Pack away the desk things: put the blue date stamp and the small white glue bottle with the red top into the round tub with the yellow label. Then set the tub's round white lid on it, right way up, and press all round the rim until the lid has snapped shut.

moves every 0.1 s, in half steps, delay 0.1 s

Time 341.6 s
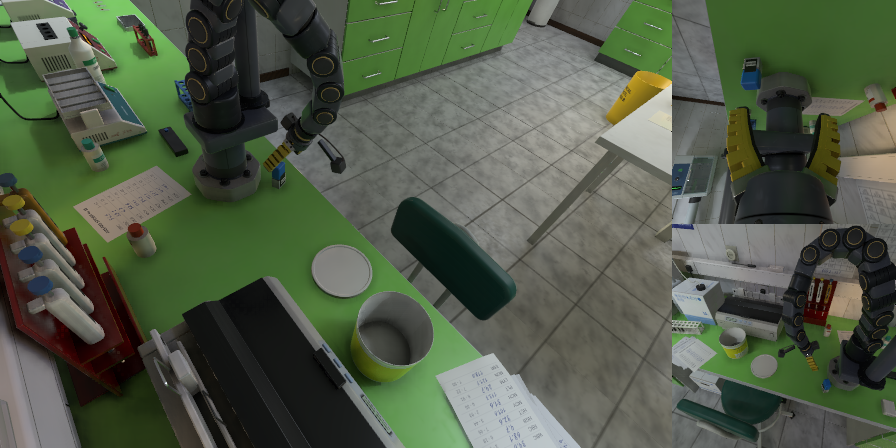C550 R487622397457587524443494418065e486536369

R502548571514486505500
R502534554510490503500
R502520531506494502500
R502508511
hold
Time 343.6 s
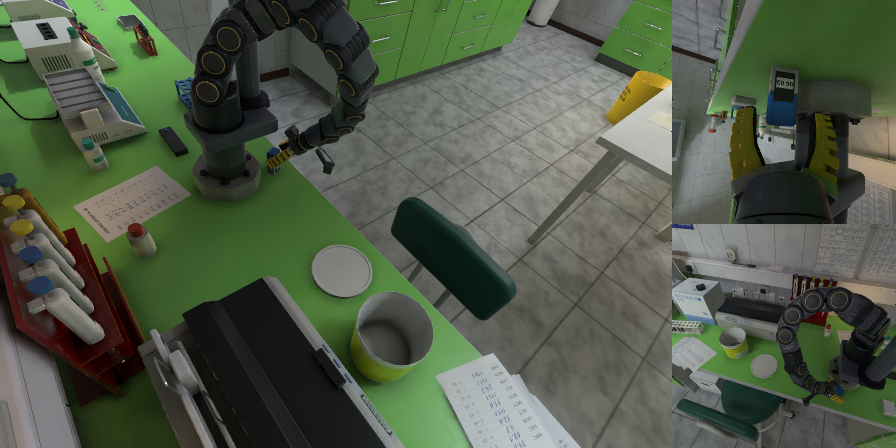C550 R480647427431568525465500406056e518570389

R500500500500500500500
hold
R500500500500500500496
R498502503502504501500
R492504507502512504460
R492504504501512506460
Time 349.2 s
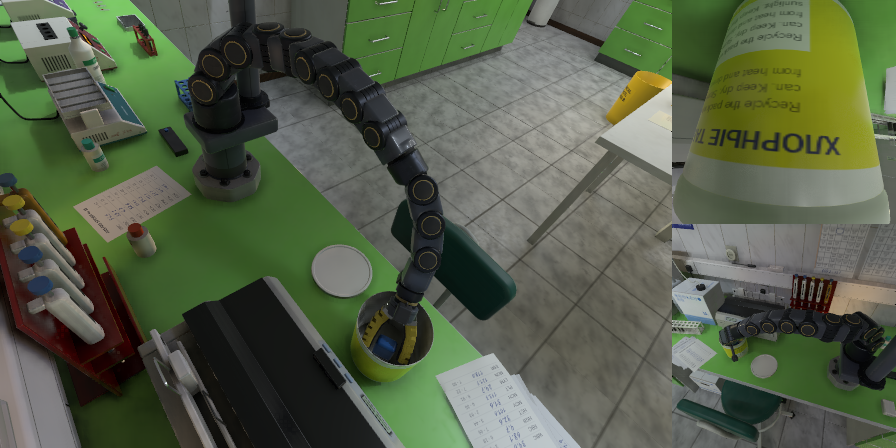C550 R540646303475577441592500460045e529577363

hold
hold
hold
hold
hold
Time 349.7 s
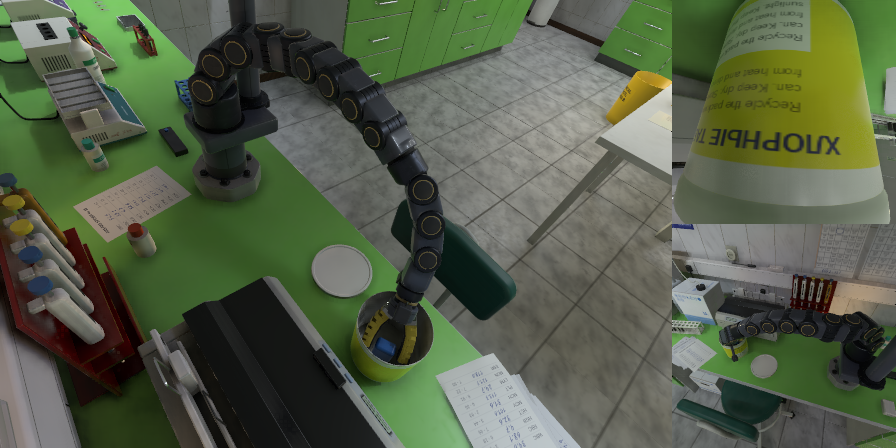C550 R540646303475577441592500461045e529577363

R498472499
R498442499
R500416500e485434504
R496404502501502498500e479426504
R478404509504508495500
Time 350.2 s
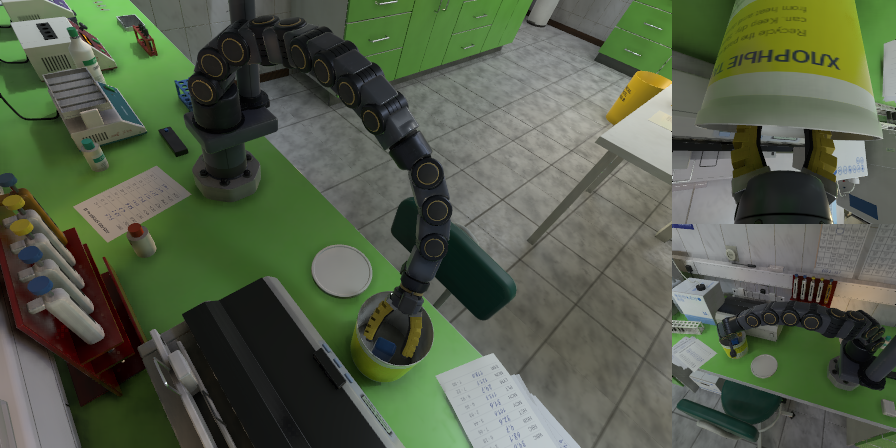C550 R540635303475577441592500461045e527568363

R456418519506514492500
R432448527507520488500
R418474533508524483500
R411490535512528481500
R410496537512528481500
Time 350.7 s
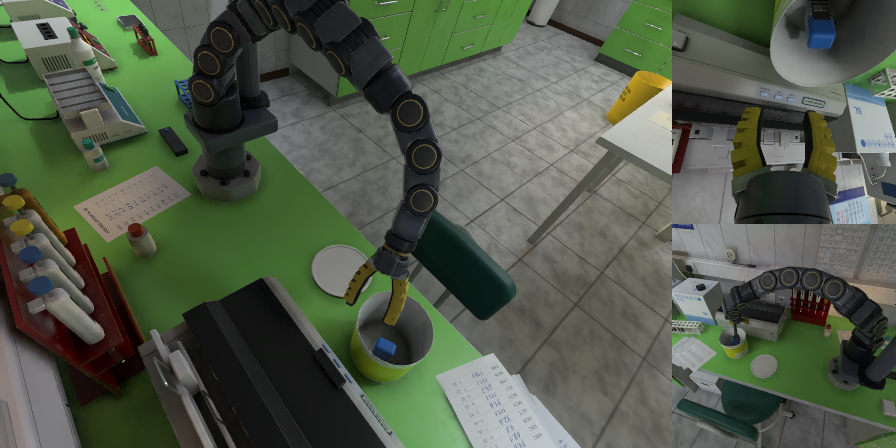C550 R526616309476582449585493448045e509546360

R410498537512528481500
R412498537510528480500e391474478
R412498537510528480500e392476484
R407500537512530481500e387482490
R406502539513530480500e387488497
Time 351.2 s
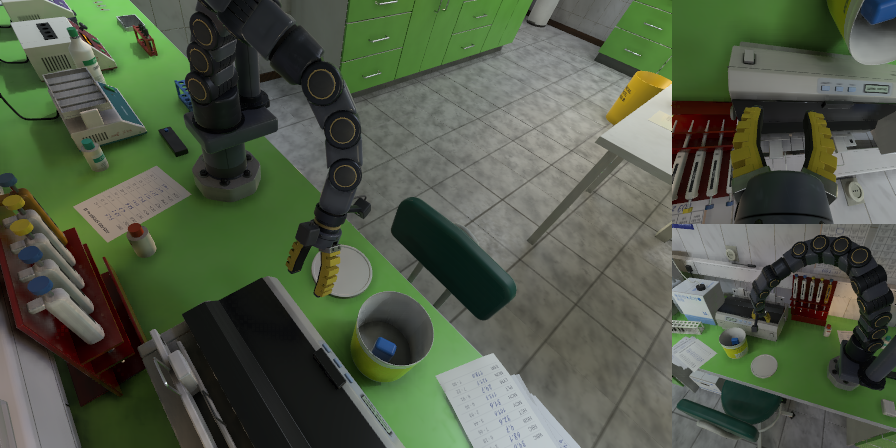C550 R504615318480590462569485429045e478537354

R407506540513528480500e394484505
R404508541512528481500e393490512
R403510539512530481503e388500519
R404512541513530480500
R405514543513528480500
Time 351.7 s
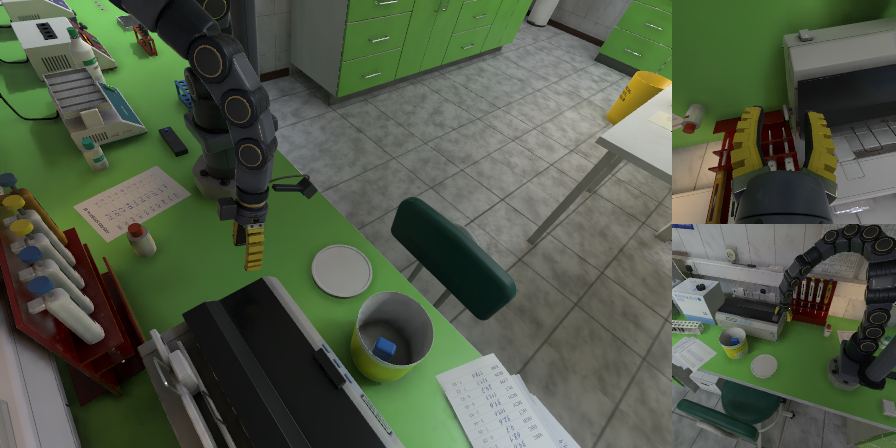C550 R477616329491597477542482411046e448534357

R403516542512528481500e403498539
R403520542512528481500e410496543
R405522543513528480500e404512548
R406520542513528480500
R406522542512526481500
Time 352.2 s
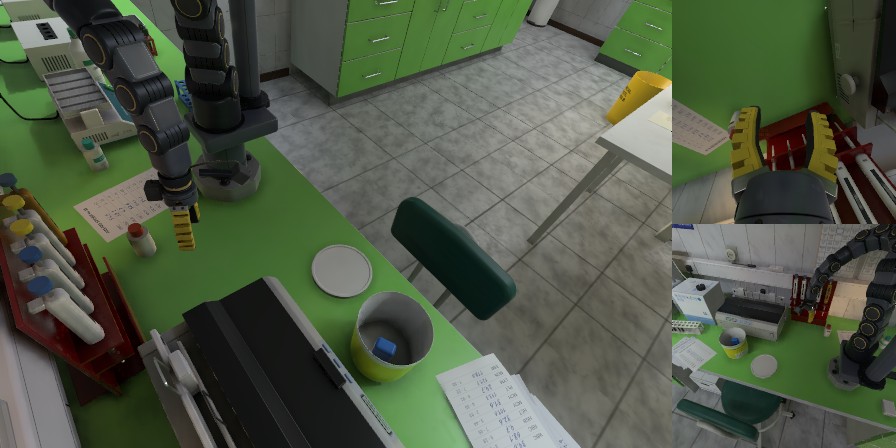C550 R450620341505599487514487402049e420536368

R409522541510526480500e416522562
R409522541512526481500e427516558
R414520538510526483500e434524558
R429516532509520484500e447522550
R448510523506514489500e465514534
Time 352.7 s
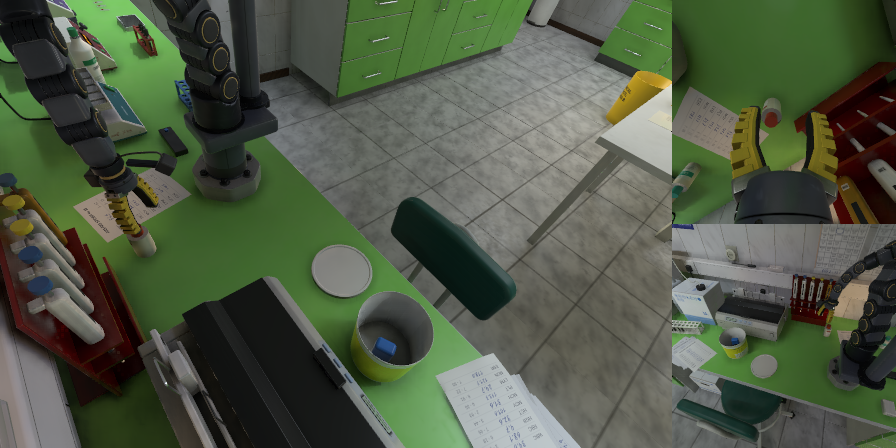C550 R425626352521598494487497401049e397542385

R473506512504508495500e484506515
Re496502502
R500500500500500500500
R500500500
hold
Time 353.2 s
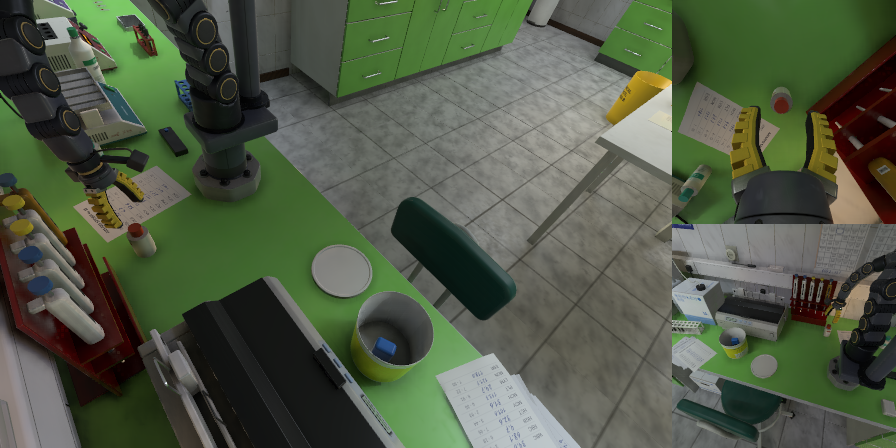C550 R418627355525597495480500402049e392544390

R500504500
R496518502
R493536502500500500495
R492548501
R493554500500500500493
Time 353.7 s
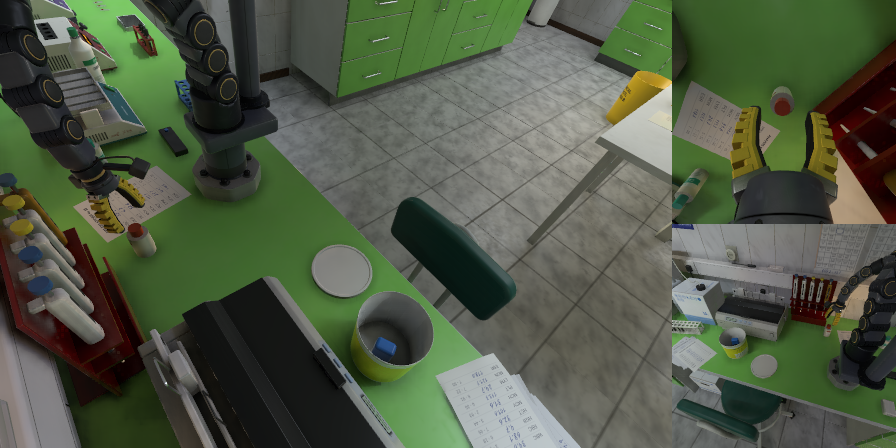C550 R417633355525597495480500402047e391547388

R496548502e494524465
R500534500
R500518500
hold
hold
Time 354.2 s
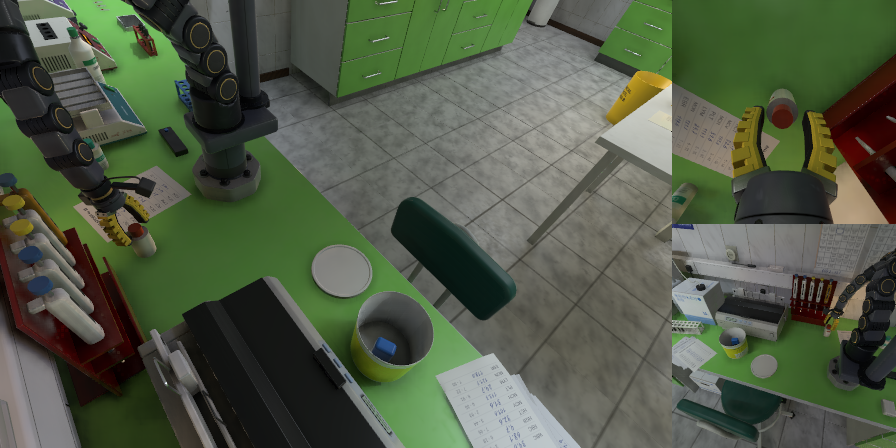C550 R416642355525597495480500402043e389553381

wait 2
R500500500500500500460
R500500500500500500460
R500500500500500500460
R500500500500500500475
hold
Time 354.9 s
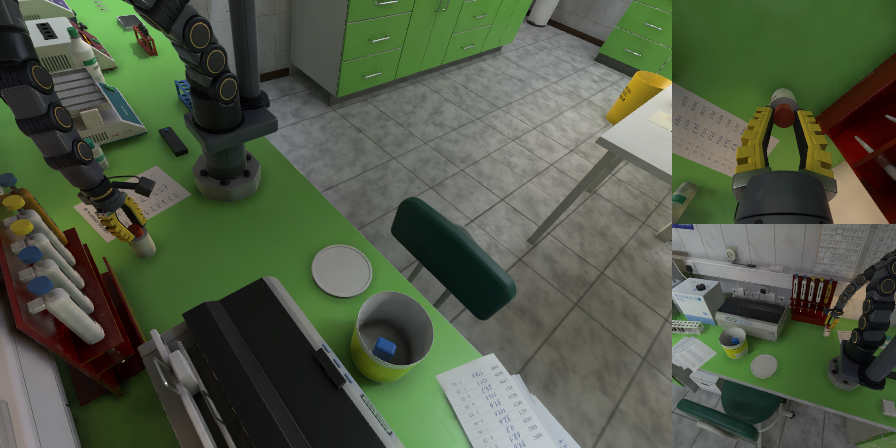C550 R416642355525597495480500402020e389553381

hold
R502488501500504500500
R506460499500512500500
R515430494500522500500
R526412485500528500500e534436531
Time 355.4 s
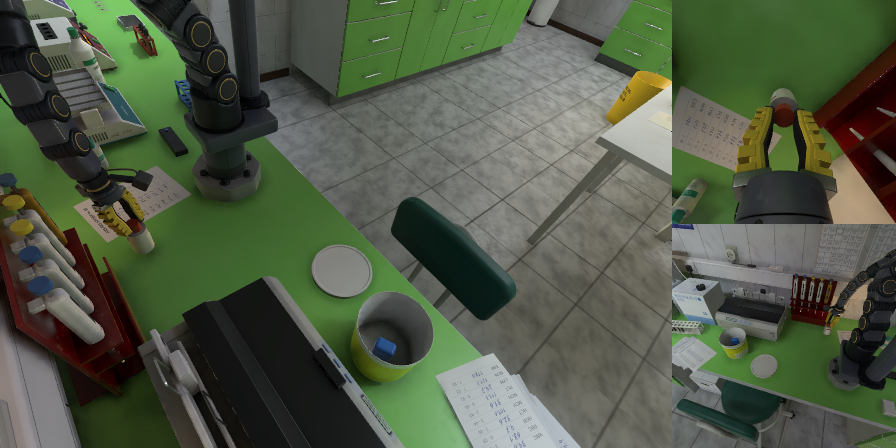C550 R417636355525597493474500403018e390550384

R542412474500532500500e547432510
R559426462500536500500
R572436454500536500500
R577440450500536500500
R577442450497536500500
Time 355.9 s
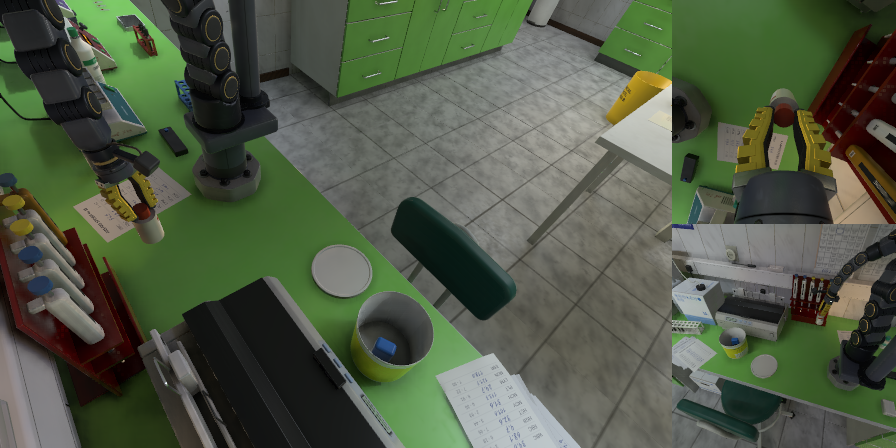C550 R432615346521597486445500416018e404532384

R580446450498536499500e583448463
R583452453498536499500e589452462
R586458455500536500500
R590466457500536500500
R596474459499536502500e595478464
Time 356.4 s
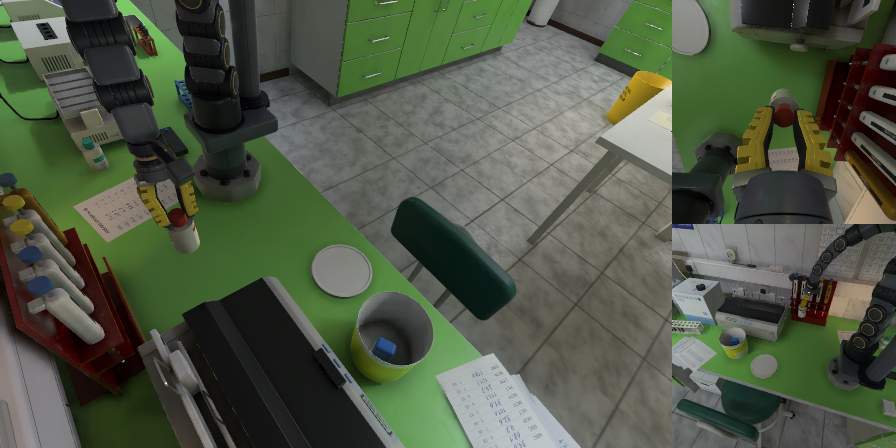C550 R455601332516597480420500440018e427519374

R600484463499536502500e592490464
R601492466498536499500e591498466
R603500473498534499500e595504467
R604506475498532499500e599510472
R604514478498532499500e599518472
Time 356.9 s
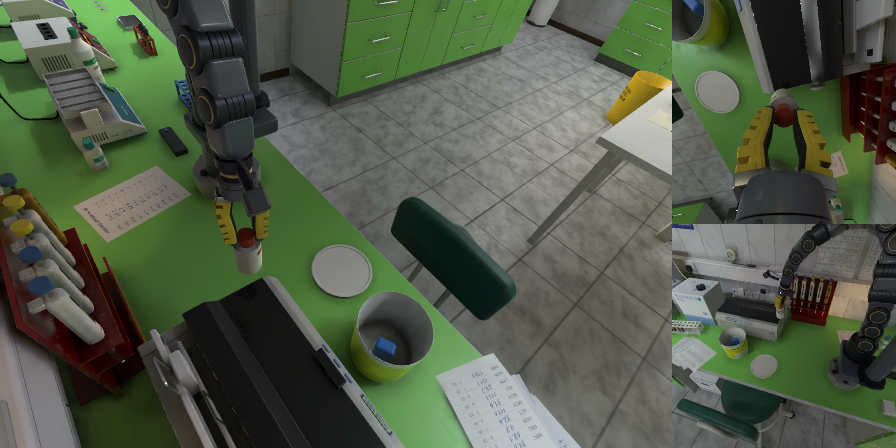C550 R483598323508597476405500469018e453516364

R604516478498532499500e604522475
R603518480500530500500e601528479
R607516478498532499500e603534483
R604518481497530500500e601540486
R607518481498530499500
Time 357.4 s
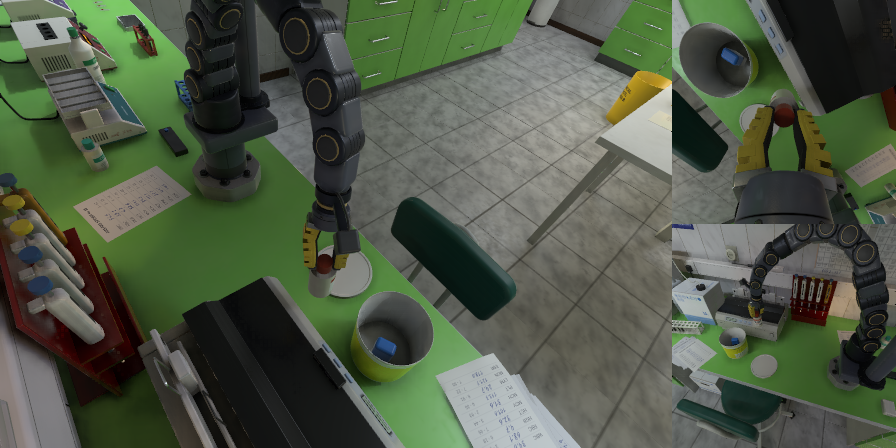C550 R513603318500597474400500499018e481523357

R603518483500530500500
R596518482500528500500
R588516483500526500500
R572512487500520500500
R550510493500514500500
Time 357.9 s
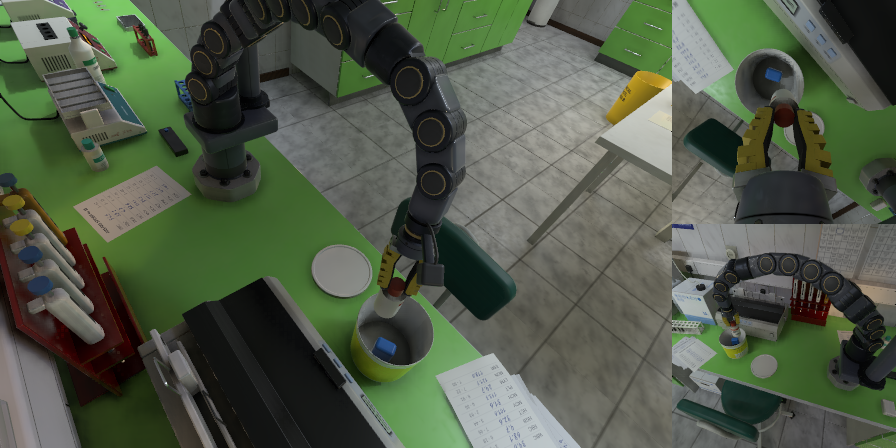C550 R539608313493597476403500526018e510537357

R525504496
hold
hold
hold
hold
R500528500
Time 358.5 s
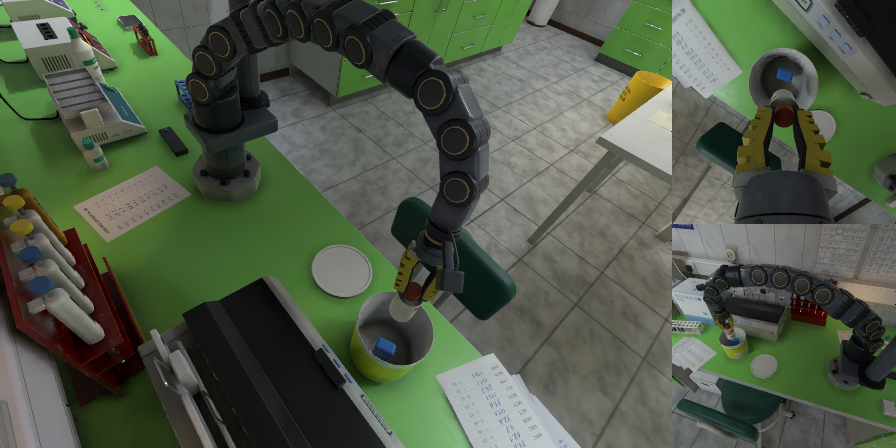C550 R544609312492597476405500530018e517543358

R500558500
R499582502
R500594500
R500594500
R501582498498500499500
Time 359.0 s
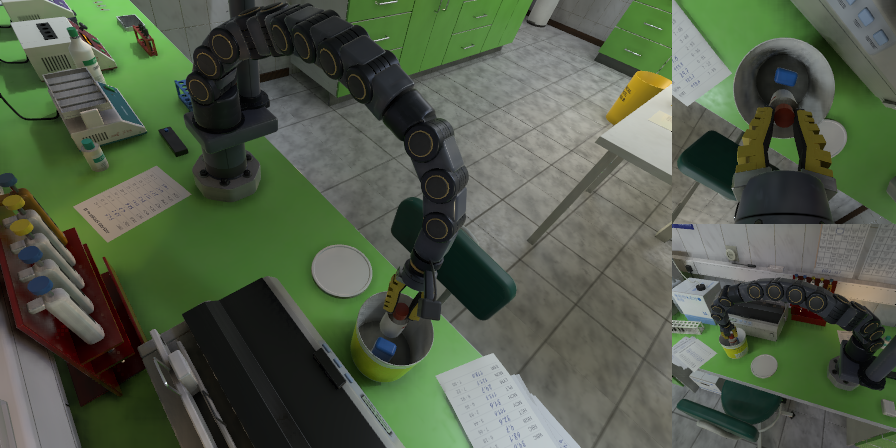C550 R544628312492597476405499530018e519553356

R500566500
R500544500
R500524500
R500512500500500500522
hold
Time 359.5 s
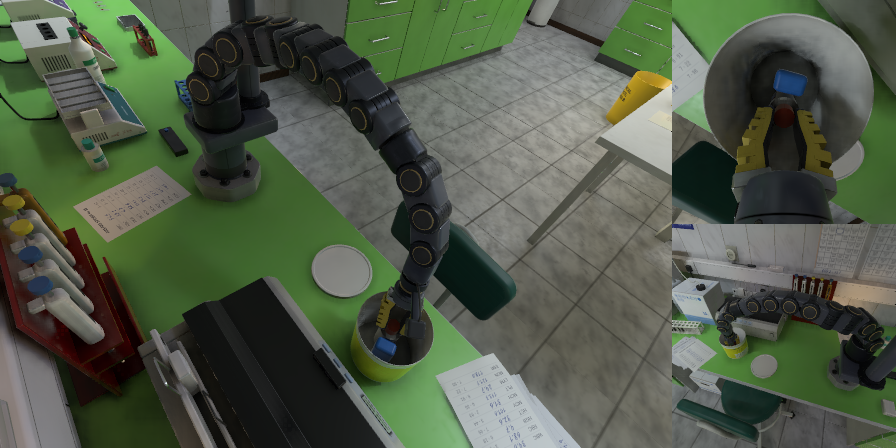C550 R544641312492597475405500530019e522564355

hold
hold
hold
hold
R500470500
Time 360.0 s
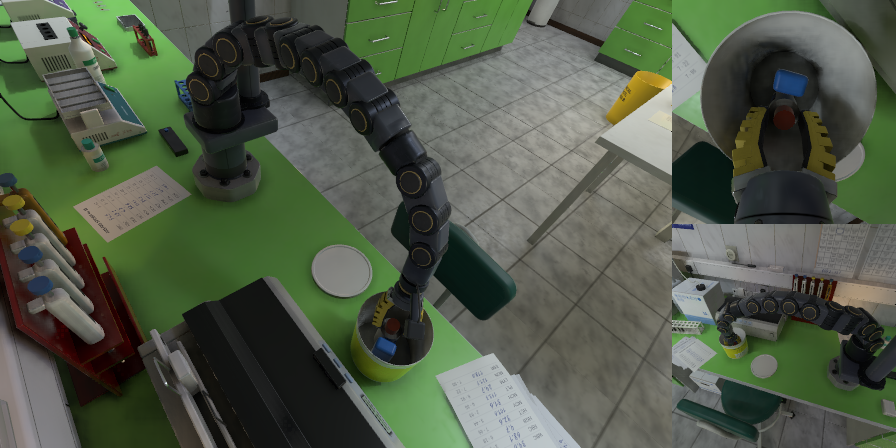C550 R544642312492597475405500530035e522565355

R499438502500500500497
R498414503500498500500
R498406506500494500495
R488430519498482503500
R482458531496470505494
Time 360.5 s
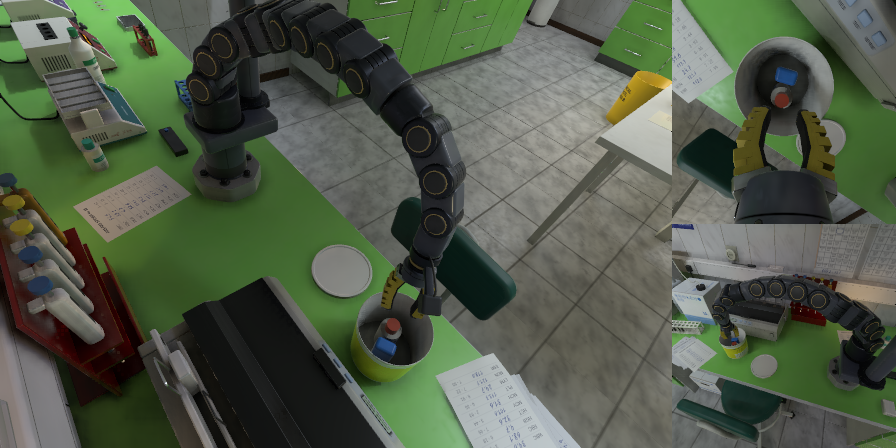C550 R543623313494596474403501526031e518552356

R480486537498466506500
R480506537499464504495
R480516537498464503500
R481522538496464505494
R481524538496464505500
